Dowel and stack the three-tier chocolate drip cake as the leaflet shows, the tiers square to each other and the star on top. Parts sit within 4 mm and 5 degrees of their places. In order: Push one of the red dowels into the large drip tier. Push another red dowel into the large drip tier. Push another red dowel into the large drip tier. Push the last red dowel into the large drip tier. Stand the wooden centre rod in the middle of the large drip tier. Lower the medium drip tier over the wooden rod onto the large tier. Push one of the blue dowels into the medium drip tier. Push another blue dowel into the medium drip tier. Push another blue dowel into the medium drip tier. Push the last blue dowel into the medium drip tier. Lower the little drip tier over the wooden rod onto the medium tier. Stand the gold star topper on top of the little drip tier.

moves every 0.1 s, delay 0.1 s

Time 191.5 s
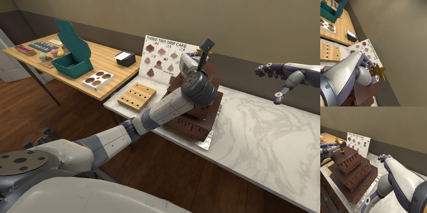C549 R589568334437577511517500599096t515463606i521630606m504630608r488631605l469625583e640550227 L540557366567514573574494433011t515472624i515436625m507456566r490458559l478459553e471610314

L500502499493500507500r500501501l501501501
L499503499493501506500m499500501
L499503499494501505500
L500503499495500504500r500500501
Lt499499501i499500501m500501507r500501506l500501505
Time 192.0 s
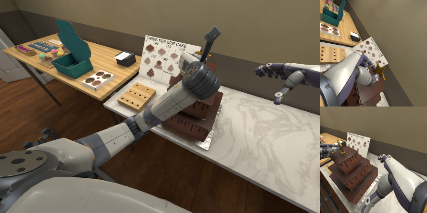C549 R589568334437577511517500599096t515463606i521630606m504630608r488631605l469625583e640550227 L539559365565529570574494433006t516468623i516439624m506456567r490459560l479460554e475608315

L500501500499500501500
Lt500498501i500502501
Lt500496500i500504500
Lt500496500i500505500
L500501500t500496500i501505500
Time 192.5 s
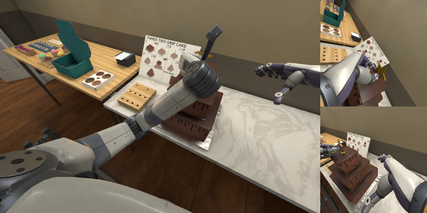C549 R589568334437577511517500599096t515463606i521630606m504630608r488631605l469625583e640550227 L539559365565530570574494433000t515464624i516442625m506457574r490460566l478461559e475608315

Lt500507500i499495500
L499500499t500519500i499482500
L498499498i499482500l501500501e497498503
L499499498501499501500t500511500
L500499499501498502500
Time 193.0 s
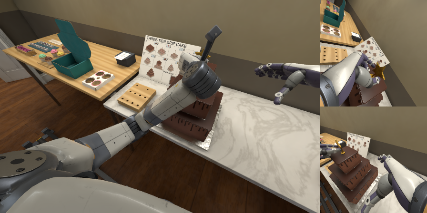C549 R589568334437577511517500599096t515463606i521630606m504630608r488631605l469625583e640550227 L539559364565530570575495434025t515481624i515426626m506457574r490460566l479461560e474607316

L502499500501498503500
L502499500501498503500
L501500500501498503500
L501500499
L501500499500499501500
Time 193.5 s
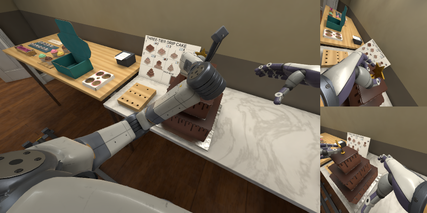C549 R589568334437577511517500599096t515463606i521630606m504630608r488631605l469625583e640550227 L539559364561532573577499436026t515482624i515425626m506457574r490460566l479461560e475606317

L500500500
L501501502
L502501504
L503502504
L503501503
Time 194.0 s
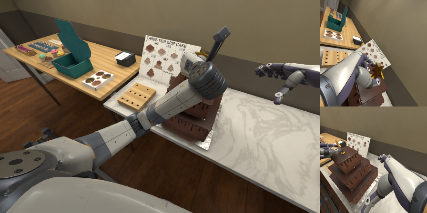C549 R589568334437577511517500599096t515463606i521630606m504630608r488631605l469625583e640550227 L540559365560533573577500437026t515482624i515425626m506457574r490460566l479461560e476605317

hold
L500500500
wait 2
L501500500500498500500t500494500i500506500
L502500500500496500500
Lt500494500i500506500
